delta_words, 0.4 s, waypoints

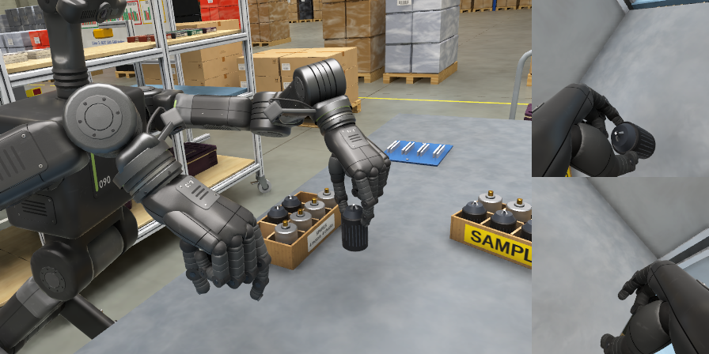R -68 295 431, 0 100 0, 95 0 -30, 32, tips 15 14 124, 15 79 125, 7 43 74, -10 40 66, -21 39 59. L 114 329 656, 1 100 0, -47 0 88, 21, tips 15 -22 124, 15 -72 125, 7 -44 67, -9 -40 59, -21 -40 54. Base. Camera 456, -3 36 93, 100 9 0

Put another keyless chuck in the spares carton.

R right 0 tipaway 0 open 1t500500500i500500500m500500499r500500500l500500500 L left 64 up 29 away 46 cw 4 close 15t501481495i503520495m500500497r499499498l500499498 B500500500
